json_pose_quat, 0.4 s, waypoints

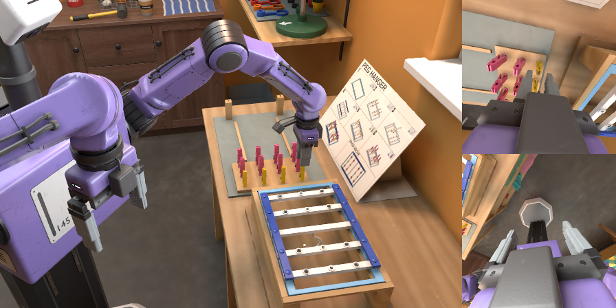R 346 -97 424, 0 0 -100, 0 -100 0, 94. L 400 580 108, 1 0 -100, 62 -78 0, 28. Base. Camera 752 -411 910, -42 68 -60, 86 51 -2
{"right": {"position": [0.346, -0.097, 0.424], "rotation": [0.000, 1.000, 0.000, 0.000], "gripper": 0.094}, "left": {"position": [0.400, 0.580, 0.108], "rotation": [0.000, -0.945, -0.328, -0.003], "gripper": 0.028}, "base": [0.000, 0.000, 0.000]}

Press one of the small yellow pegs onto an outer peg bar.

{"left": {"position": [0.400, 0.581, 0.067]}}
